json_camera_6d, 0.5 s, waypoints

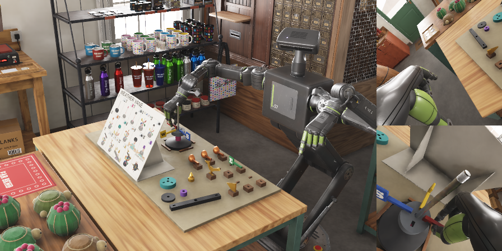R -76 -8 2136, -2 92 38, -84 19 -51, 0, tips 15 36 124, 16 54 126, 6 45 63, -10 43 56, -22 41 51. L 447 81 1557, 0 90 43, 83 -24 50, 72, tips 15 12 123, 15 -106 124, 6 -43 74, -10 -40 66, -22 -39 60. Base. Camera 1008, 0 -91 -42
{"right": {"position": [-0.076, -0.008, 2.136], "rotation": [0.547, 0.332, -0.768, -0.837, 0.193, -0.513], "gripper": 0.000, "thumb": [0.015, 0.036, 0.124], "index": [0.016, 0.054, 0.126], "middle": [0.006, 0.045, 0.063], "ring": [-0.010, 0.043, 0.056], "little": [-0.022, 0.041, 0.051]}, "left": {"position": [0.447, 0.081, 1.557], "rotation": [-0.556, -0.354, 0.752, 0.831, -0.238, 0.503], "gripper": 0.072, "thumb": [0.015, 0.012, 0.123], "index": [0.015, -0.106, 0.124], "middle": [0.006, -0.043, 0.074], "ring": [-0.010, -0.040, 0.066], "little": [-0.022, -0.039, 0.060]}, "base": [0.000, 0.000, 0.000]}

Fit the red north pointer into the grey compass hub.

{"right": {"position": [-0.082, -0.002, 2.132], "rotation": [0.681, 0.286, -0.674, -0.732, 0.245, -0.636], "gripper": 0.000, "thumb": [0.018, 0.049, 0.120], "index": [0.018, 0.042, 0.121], "middle": [0.006, 0.045, 0.062], "ring": [-0.010, 0.042, 0.056], "little": [-0.021, 0.040, 0.052]}, "left": {"position": [0.446, 0.081, 1.556], "rotation": [-0.556, -0.354, 0.752, 0.831, -0.238, 0.503], "gripper": 0.072, "thumb": [0.015, 0.012, 0.123], "index": [0.016, -0.106, 0.124], "middle": [0.006, -0.043, 0.075], "ring": [-0.010, -0.040, 0.066], "little": [-0.021, -0.039, 0.060]}, "base": [0.000, 0.000, 0.000]}
